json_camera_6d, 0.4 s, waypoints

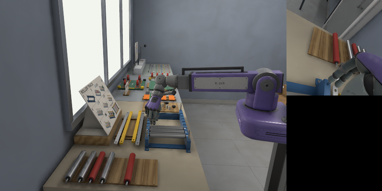R 66 141 1210, -1 95 30, -47 26 -84, 36, tips 15 22 122, 24 73 123, 6 73 123, -8 31 78, -18 32 70. Base. Camera 633, 1 -96 -29
{"arm": {"position": [0.066, 0.141, 1.210], "rotation": [0.882, 0.149, -0.446, -0.470, 0.263, -0.842], "gripper": 0.036, "thumb": [0.015, 0.022, 0.122], "index": [0.024, 0.073, 0.123], "middle": [0.006, 0.073, 0.123], "ring": [-0.008, 0.031, 0.078], "little": [-0.018, 0.032, 0.070]}, "base": [0.000, 0.000, 0.000]}

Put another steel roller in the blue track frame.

{"arm": {"position": [-0.031, 0.181, 1.110], "rotation": [0.558, 0.280, -0.781, -0.828, 0.124, -0.547], "gripper": 0.036, "thumb": [0.015, 0.022, 0.122], "index": [0.024, 0.073, 0.123], "middle": [0.006, 0.073, 0.123], "ring": [-0.008, 0.031, 0.077], "little": [-0.018, 0.033, 0.070]}, "base": [0.000, 0.000, 0.000]}
